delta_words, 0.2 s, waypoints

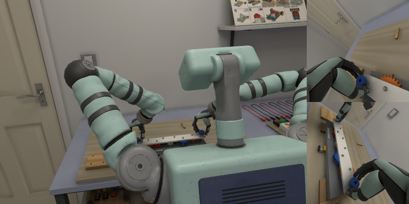R 186 456 801, 1 100 0, -72 0 69, 30, tips 13 18 104, 20 61 105, 6 61 105. L -98 457 766, 1 100 0, 93 -1 -37, 30, tips 13 -18 104, 20 -61 106, 6 -61 105. Base. Camera 1382, -2 36 93, 100 6 0

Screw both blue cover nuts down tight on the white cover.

R right 2 up 1 away 2 ccw 11 tipleft 1t500500500i500500500m500500500 L right 1 up 3 ccw 11 tipleft 1t500500500i500500500m500500500 B500500500
